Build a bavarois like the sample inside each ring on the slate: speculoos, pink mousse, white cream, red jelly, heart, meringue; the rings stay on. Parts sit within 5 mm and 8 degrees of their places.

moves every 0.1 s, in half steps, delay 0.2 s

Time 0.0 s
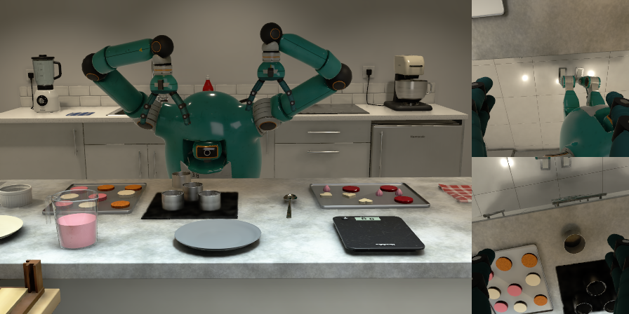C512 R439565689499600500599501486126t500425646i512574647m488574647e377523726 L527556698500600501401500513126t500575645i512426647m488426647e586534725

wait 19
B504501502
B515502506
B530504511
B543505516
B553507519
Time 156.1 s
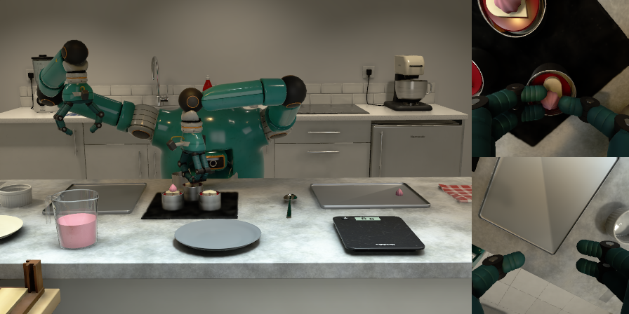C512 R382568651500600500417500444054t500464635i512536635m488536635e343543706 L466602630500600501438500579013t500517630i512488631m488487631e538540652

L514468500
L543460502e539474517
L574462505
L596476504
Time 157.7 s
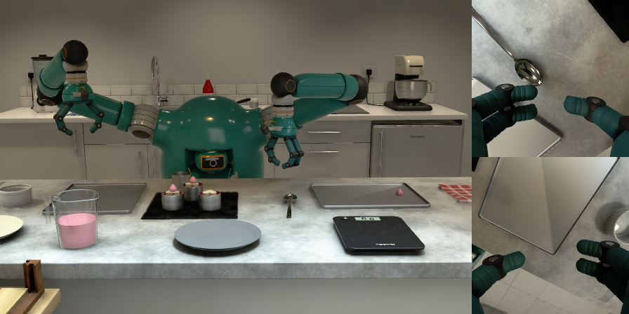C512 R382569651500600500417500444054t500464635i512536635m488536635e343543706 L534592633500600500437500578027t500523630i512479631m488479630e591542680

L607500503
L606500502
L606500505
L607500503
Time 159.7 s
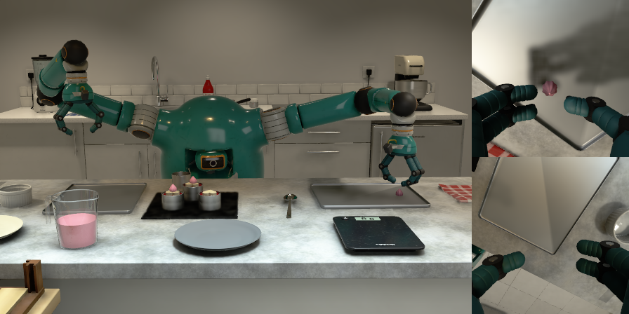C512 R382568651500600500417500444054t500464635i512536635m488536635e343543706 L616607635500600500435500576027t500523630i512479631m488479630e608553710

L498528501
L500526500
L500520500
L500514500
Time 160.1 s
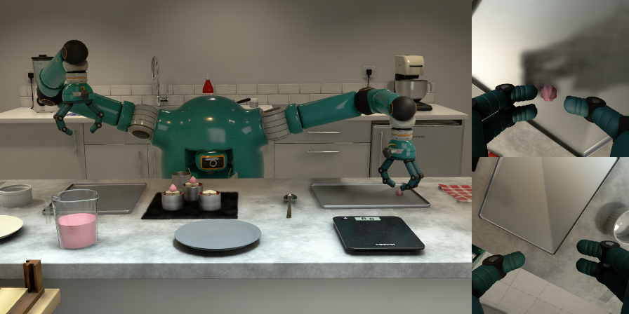C512 R382568651500600500417500444054t500464635i512536635m488536635e343543706 L616611636500600500435500576027t500523630i512479631m488479630e609554710

L500508500
hold
hold
Lt500495499i500505499m500504500
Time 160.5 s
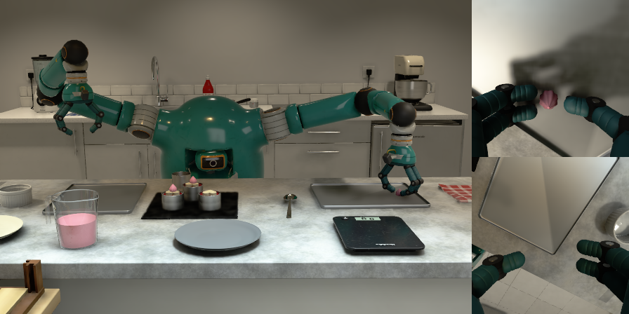C512 R382568651500600500417500444054t500464635i512536635m488536635e343543706 L616614636500600500435500576027t500523630i512479631m488479630e609554710

Lm500505500
Lt500495500i500505500m500505500
Lt500497500i500505500m500505500
Lt500498500i500505500m500505500
Lt500497500i500505500m500505500
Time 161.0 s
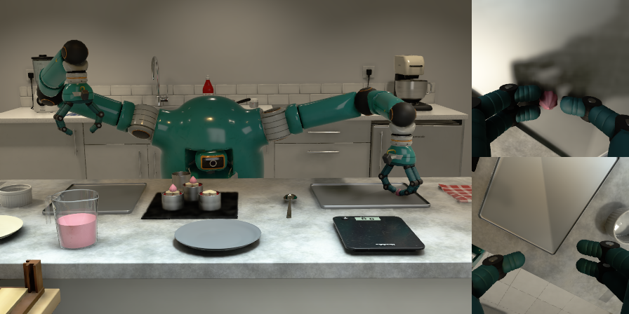C512 R382568651500600500417500444054t500464635i512536635m488536635e343543706 L616614636500600500435500576018t500518629i512483630m488483630e609554710

Lt500497500i500505500m500505500
Lt500496500i500505500m500505500
Lt500500499i500501499m500501499
Lt500499498
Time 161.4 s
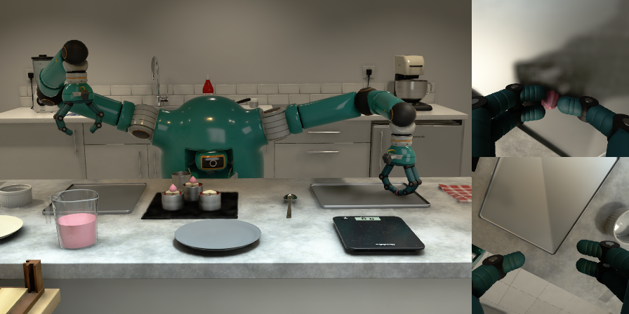C512 R382568651500600500417500444054t500464635i512536635m488536635e343543706 L616614635500600500435500576011t500516630i512488631m488488631e609554710

hold
Lt500499499
L500498500
L500482500
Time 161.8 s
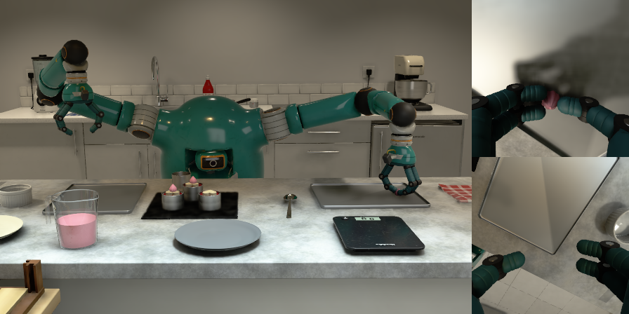C512 R382568651500600500417500444054t500464635i512536635m488536635e343543706 L616614636500600500435500576011t500516629i512488631m488488631e609554710

L499458498
L488432496
L469418495500498500500
L440426488502496499500
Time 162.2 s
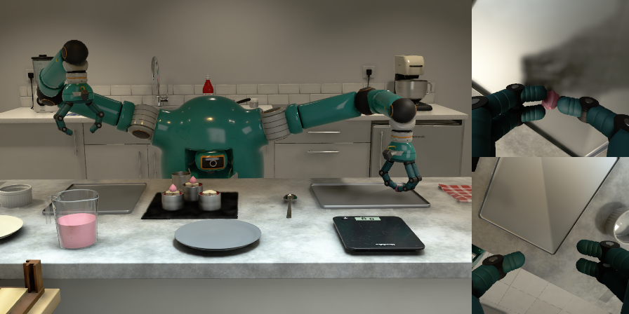C512 R382568651500600500417500444054t500464635i512536635m488536635e343543706 L616609635500600500435500576011t500516629i512488631m488488631e609554710

L417444482502494499500
L400466479500494500500
L395482478
L392494478501496502500
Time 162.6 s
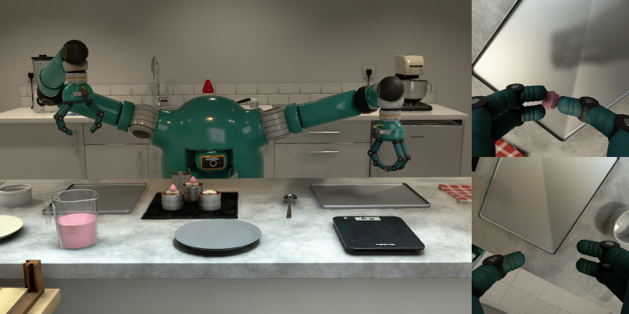C512 R382568651500600500417500444054t500464635i512536635m488536635e343543706 L601593632500600500433500574011t500516629i512488631m488488631e607552704

L389498477501494502500e481490455
L389500477500494500500e477486453
L392500478498496501500e473490448
L393502479500496503500e468490444
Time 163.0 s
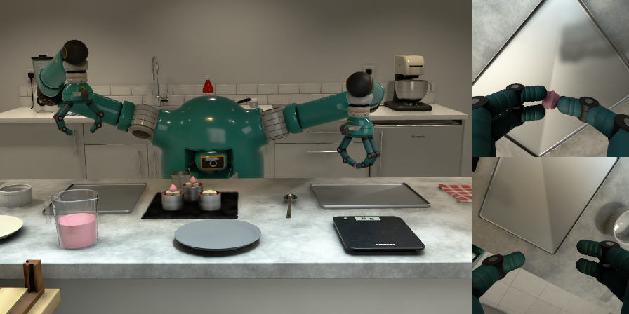C512 R382568651500600500417500444054t500464635i512536635m488536635e343543706 L581592628500600500431500572011t500516629i512488631m488488631e604550697

L392502478501494502500
L392500478
L392500478500496500500
L392498478498494501500
